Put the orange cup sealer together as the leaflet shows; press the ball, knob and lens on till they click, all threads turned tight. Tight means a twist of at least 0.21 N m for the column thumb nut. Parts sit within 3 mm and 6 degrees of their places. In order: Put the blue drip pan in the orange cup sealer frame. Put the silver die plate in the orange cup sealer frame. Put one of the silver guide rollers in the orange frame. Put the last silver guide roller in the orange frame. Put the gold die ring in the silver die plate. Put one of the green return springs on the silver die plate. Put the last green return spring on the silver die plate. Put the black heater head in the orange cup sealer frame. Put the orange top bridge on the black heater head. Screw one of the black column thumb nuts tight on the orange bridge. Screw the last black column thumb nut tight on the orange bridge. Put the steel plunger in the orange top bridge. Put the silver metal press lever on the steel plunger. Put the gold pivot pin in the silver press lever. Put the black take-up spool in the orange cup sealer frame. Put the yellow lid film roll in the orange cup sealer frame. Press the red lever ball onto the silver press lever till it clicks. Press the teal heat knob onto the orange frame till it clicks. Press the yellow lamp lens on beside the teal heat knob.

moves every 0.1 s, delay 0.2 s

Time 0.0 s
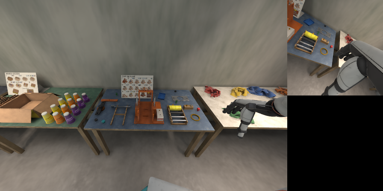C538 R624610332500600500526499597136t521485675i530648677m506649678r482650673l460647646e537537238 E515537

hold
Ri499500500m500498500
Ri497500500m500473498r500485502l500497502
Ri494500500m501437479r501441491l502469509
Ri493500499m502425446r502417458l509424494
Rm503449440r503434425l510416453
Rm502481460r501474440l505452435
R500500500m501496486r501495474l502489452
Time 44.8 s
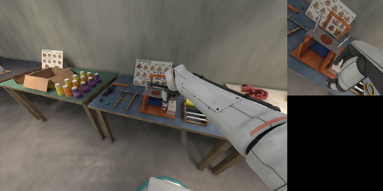C538 R540608367498600502527498596031t521529677i521601678m509562606r486557594l469556585e548538229 E515537

R551513499501501498500t500502499i500496499m500500499r500500499
R551514497t501508498i501490498m500500496r500500497l501500497
R551515496501500498500t500501500i499500500m499500500r499500500l501500500
R550515495i499503501m500500502r500500501
R549514493i499504501
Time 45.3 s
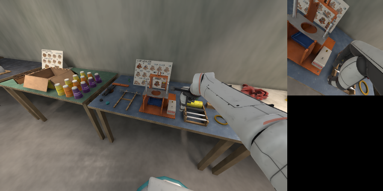C538 R567614367499600503527498596017t522539676i522593677m509562604r486557593l470556584e544538231 E515537

R547513492501501499500
R544513492
R533515493501500498500
R522519495501500498500
R510520498
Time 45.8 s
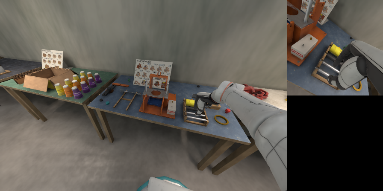C538 R594622364500600504527496596019t521538677i521596678m509562606r486557594l470556584e543537238 E515537

R503518500
R499511500
hold
hold
hold
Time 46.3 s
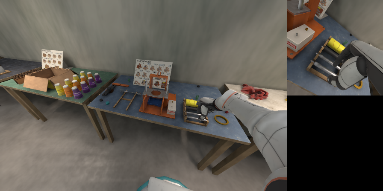C538 R600631363501600505527495596019t521538677i521596678m509562606r486557594l470556584e545537242 E515537

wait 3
R500500500
hold
hold
R500499500
hold
R499502501t500506500i500494500
R499508502
R499513503t500506500i501494500
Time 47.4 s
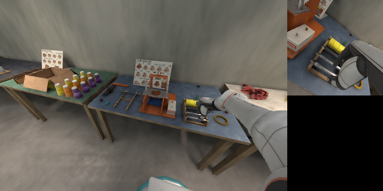C538 R599632363501600505527495596017t522539677i521594678m509562606r486557594l470556584e545537242 E515537

R499515503t500500499i500498500
R499514503501501500500t500506498i501493498m500500498r500500499l500500499
R499512502t500501500i500497500m499500500r499500500l500499500
R499510501t500502500i500495499m500500499r500500499l500500499
R500507501t501509498i502489497m500500496r500500496l500501497
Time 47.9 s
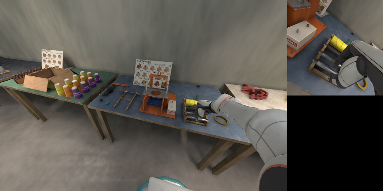C538 R599639365501600505528495596006t522546675i522586677m509562605r486557593l470556584e546537245 E515537

R500504501t500500501i500502500m500500501r500500501l500500501
Rt499500500i500501500m500500501r500500501l501500501
Rt500505499i500497499m500500497r500501498l501500498
Rt500499500i499503501m500500501r500500501l500500501
Rt500498501
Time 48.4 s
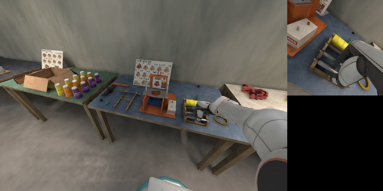C538 R599641365501600505528494596004t521548676i523583677m509562604r486557593l470556584e547537247 E515537

Rt500502500i499500500m500500502r500500502l500500502
Rt501508498i501493498m500500496r500501496l501501497
Rt501513497i502488497r500500496
Rm500500495r500500496l501501496
R500498499t501511497m500500495r500500496l501501496
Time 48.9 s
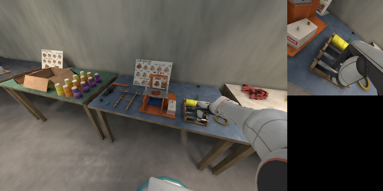C538 R599642365501600505528494596001t522549676i523582677m509562602r486558591l470556582e547537247 E515537

R500495500r500500496
R500490500t501512497i502490497m500500496r500501496l500501497
R500484500m500500496r499501496l500501497
R500481500
R498482500501500500500m500500496r500501496l500501497
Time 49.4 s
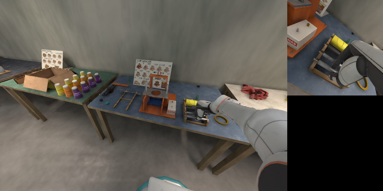C538 R599639365501600505528494596001t522550676i523582678m509562596r486558585l470558577e547537246 E515537

R494484502502500500500
R488487504503499499500m500501497r500501497l500501497
R483489506503499499500m500502498r499502498
R479489508503500499500
R476485510504500499500
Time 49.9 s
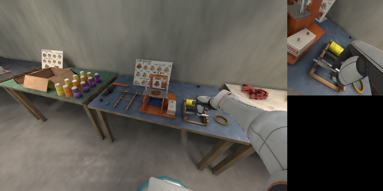C538 R595630367502600509527491596001t522550676i523582678m509563590r486559580l469560572e545537241 E515537

R472483511505500499500
R469480512505500499500
R464477514505500499500
R461474516506500499500
R460473516507500499500
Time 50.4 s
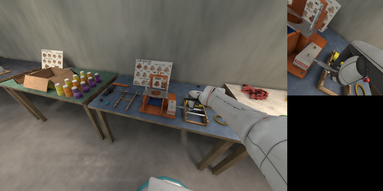C538 R580622373505598517527483595001t522550676i523582678m509564590r486560579l469560572e543537235 E515537

R460474515507500499500
R460474514507500499500
R461476514507499499500
R460477514508499499500
R462481512508500498500
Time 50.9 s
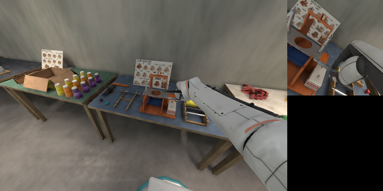C538 R558607383508595529526470592001t522550676i523582678m509564590r486560579l469560572e545538231 E515537

R463485511509500498500
R466490510510500498500
R469495508510499498500
R471500507510499498500
R474504506510500498500
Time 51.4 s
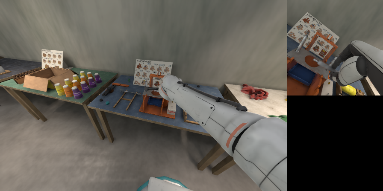C538 R537599390513588545524453585001t522550676i523582678m509564590r486560579l469560572e549537233 E515537

R476508505511500498500
R478511504512499497500
R481513504512499497500t503511497i501490497m500500499r500501500
R485514503513500497500
R490515503511500498500
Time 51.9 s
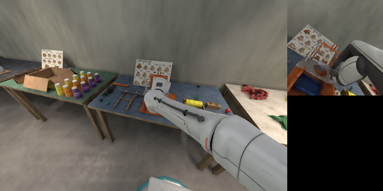C538 R525602393517578560521437575001t522550676i523582678m509564590r486560579l469560572e549537238 E515537

R497517504506499499500
R502517505
R503516504
R503511503
hold
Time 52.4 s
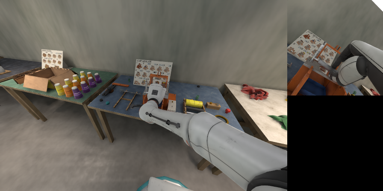C538 R521610396519569570519428567002t523550677i523582678m510564589r486561579l469560572e545537247 E515537

hold
hold
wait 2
Rt501511496
R501499499
hold
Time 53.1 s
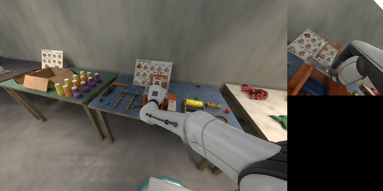C538 R522613397519569570519428567002t523550676i523582678m510564589r486561579l469560572e545537249 E515537

hold
hold
R501501500
R501503500500500499500
R501504501
R501504501
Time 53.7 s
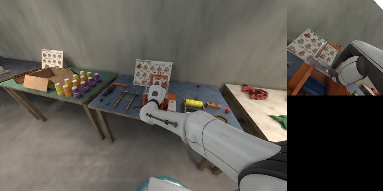C538 R522613397519569570519428567002t523550676i523582678m510564589r486561579l469560572e544537249 E515537

R501504501
R501504500
R501504500500500499500
R501504500
R501503499
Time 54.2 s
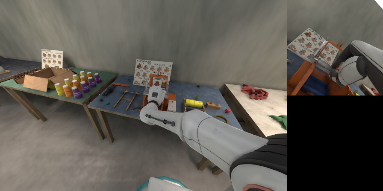C538 R522616398519569569519428567002t523550676i523582678m510564589r486561579l469560572e544537251 E515537

R501503499
R501503499
R501504499
R501503499
R500503500
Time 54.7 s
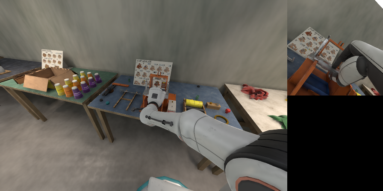C538 R522618398520569569518428567002t523550676i523582678m510564589r486561579l469560572e543537253 E515537

R500503499
R500503499
R501503499
R501503499
hold
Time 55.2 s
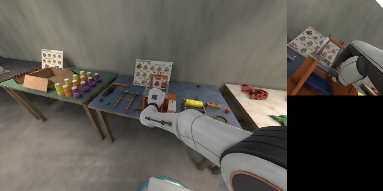C538 R522620398520569569518428567001t522550676i523582678m510564589r486561579l469560572e542537255 E515537

R501499499t500510497i501489496
hold
hold
hold
hold
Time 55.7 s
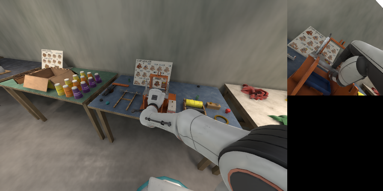C538 R522621398520569569518428567001t522550676i522582678m510564589r486561579l469560572e542537255 E515537

hold
Rt501508498i501491497
Rt500503499i500497499
Rt500499500i500501500
Rt500499500i500501500
Rt500498500i500502500
Rt500498500
Rt500495500i499505500m500499502r500499501l500499501
Rt500491500i499510500m500498507r500498506l501498505
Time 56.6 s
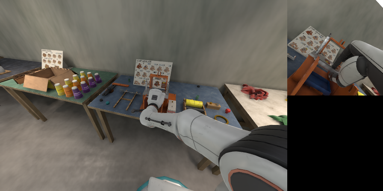C538 R522621398520569569518428567006t521547676i522585678m510564589r486561579l469560572e542537255 E515537

Rt500492500m500499505r500498505l500498504
Rm499499509r500498509l501498507
Rt500498500m499500506l500499505
Ri500501500m499501506r500499507l500500504
Rm500500503r500500503l501500502
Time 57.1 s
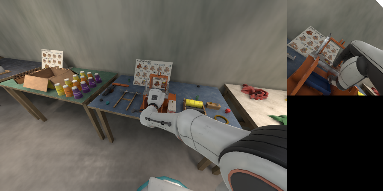C538 R522621398520569569518428567019t521538676i522595678m509562598r486558588l469557579e542537255 E515537

R500495496m500500503r500500503l501500502
R499491492m500500503l501500502
R498487489m500500503l500499502
R498485488499500501500
R502484491495500502500l501499501
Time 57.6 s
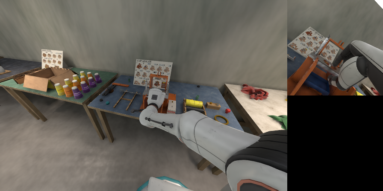C538 R522618396520569569518428567020t521538676i522596678m509562604r486557594l470557583e543537253 E515537

R507483495490500502500l501500501
R513480498488500503500
R517479499488500504500
R519479499489500504500
R521480498490500503500
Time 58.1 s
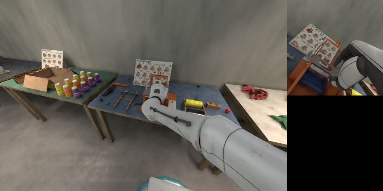C538 R525610392517579559521439576020t521538676i522596678m509562605r486557594l470556585e548537242 E515537

R523483496491500502500
R524486495492500502500
R526491495492501503500
R529495494492501503500
R532501492492500502500
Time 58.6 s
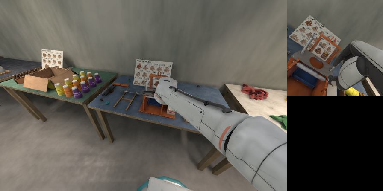C538 R538601390512590543524456586020t521538676i522596678m509562605r486557594l470556585e549537233 E515537

R535505490492500502500
R537509489492500502500
R539513488492500502500
R540517488493501502500
R541519488493501502500
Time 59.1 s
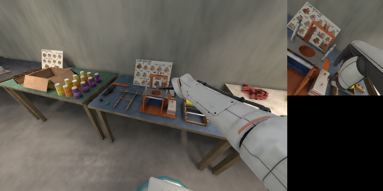C538 R557605384508595529525470592020t521538676i522596678m509562605r486557594l470556585e546538232 E515537

R543520488493500501500
R543520489494500501500
R546520489494500501500
R547519489494500501500
R548517490493501502500
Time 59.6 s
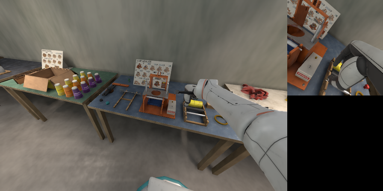C538 R578616378504598518526481595020t521538676i522596678m509562605r486557594l470556585e544537236 E515537

R546515491493501501500
R537514494494500501500
R526517496495500501500
R514519498
R504518500499500499500
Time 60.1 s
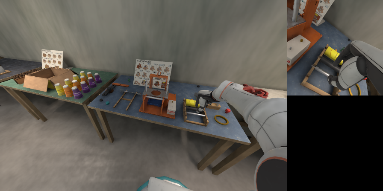C538 R600625374500600507527493596020t521538676i522596678m509562605r486557594l470556585e548537247 E515537

R500511500
hold
hold
hold
hold
